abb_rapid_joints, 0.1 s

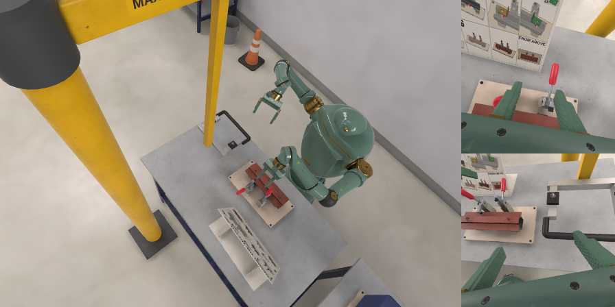R joints 139 73 -91 126 -103 89 1, 451 -252 348, 58 34 -74, 51 -86 0, 106. L joints 110 17 -79 89 106 -126 -55, 608 81 278, 58 16 -80, 26 -97 -1, 51. Torso joints 280. Base. Camera 1128 436 1566, -29 -39 -88, -91 41 12
T_ROB_R: MoveAbsJ [138.6,73.4,-90.9,125.6,-103.2,88.6,1.0], vmax, fine, tool0;
T_ROB_R: g_MoveTo 105.7;
T_ROB_L: MoveAbsJ [110.0,17.0,-78.8,88.7,106.4,-126.3,-55.3], vmax, fine, tool0;
T_ROB_L: g_MoveTo 50.5;
Set_torso [280.1];
Set_base [0.0,0.0,0.0];

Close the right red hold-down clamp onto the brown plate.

T_ROB_R: MoveAbsJ [138.6,73.4,-90.9,125.7,-103.2,88.5,1.0], vmax, fine, tool0;
T_ROB_L: MoveAbsJ [104.1,11.5,-76.7,76.9,98.4,-120.2,-65.3], vmax, fine, tool0;
Set_base [-0.1,-0.1,0.0];
